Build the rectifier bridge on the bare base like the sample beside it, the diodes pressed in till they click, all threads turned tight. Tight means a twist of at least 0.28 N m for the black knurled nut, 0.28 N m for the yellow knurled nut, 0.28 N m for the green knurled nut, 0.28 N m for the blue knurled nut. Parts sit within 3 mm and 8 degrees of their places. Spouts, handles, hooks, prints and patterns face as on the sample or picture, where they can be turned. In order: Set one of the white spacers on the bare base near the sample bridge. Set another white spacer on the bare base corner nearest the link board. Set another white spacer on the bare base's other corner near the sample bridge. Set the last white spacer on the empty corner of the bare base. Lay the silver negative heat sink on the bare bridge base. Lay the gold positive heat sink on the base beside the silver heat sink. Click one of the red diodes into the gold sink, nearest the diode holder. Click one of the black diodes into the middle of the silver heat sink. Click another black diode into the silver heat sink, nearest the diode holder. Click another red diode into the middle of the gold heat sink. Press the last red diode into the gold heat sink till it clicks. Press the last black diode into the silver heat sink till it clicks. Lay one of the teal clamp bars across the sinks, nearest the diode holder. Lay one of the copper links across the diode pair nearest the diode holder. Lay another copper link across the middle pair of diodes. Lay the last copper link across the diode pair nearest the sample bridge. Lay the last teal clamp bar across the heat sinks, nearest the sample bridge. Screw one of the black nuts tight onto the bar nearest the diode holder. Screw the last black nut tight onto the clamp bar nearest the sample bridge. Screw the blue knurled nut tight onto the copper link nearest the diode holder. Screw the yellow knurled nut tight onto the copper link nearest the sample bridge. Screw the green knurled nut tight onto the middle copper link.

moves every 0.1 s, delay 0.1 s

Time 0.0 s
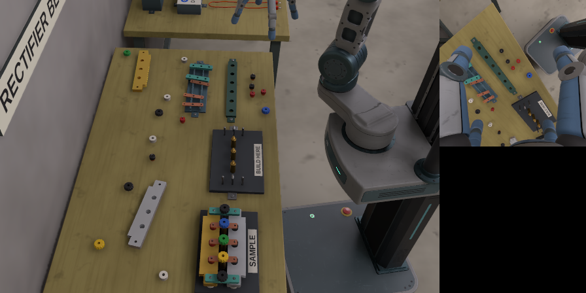C548 R538706568500600500516500401160t500407658i593500658m500593658r407500658e598653530

hold
B501500502
B502500507
B505500515
B507500523
R499500499 B510500530
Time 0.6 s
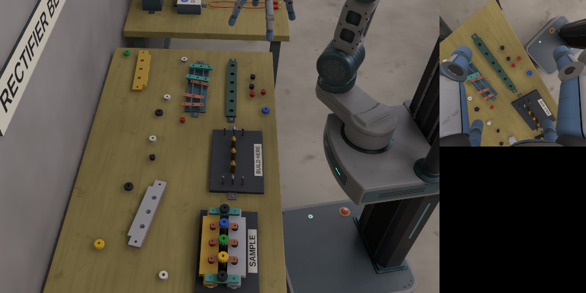C548 R533706564500600500520500402160t500407658i593500658m500593658r407500658e595653528

B512500536
B514501542
R499500499 B516501548
B518501553
B520501558
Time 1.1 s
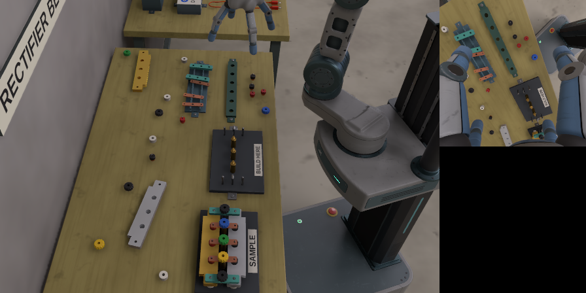C548 R515706544500600500536500407160t500407658i593500658m500593658r407500658e582653520

B521501563
B522501567
B524502571
B525502575
B526502577
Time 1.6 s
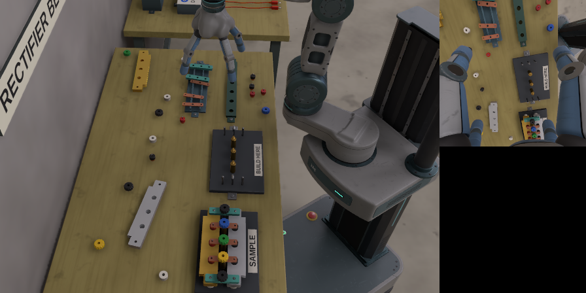C548 R495706508500600500560500420160t500407658i593500658m500593658r407500658e566653503

B527502578
B527502580
R500500499 B527502581
B527502581
B527502580
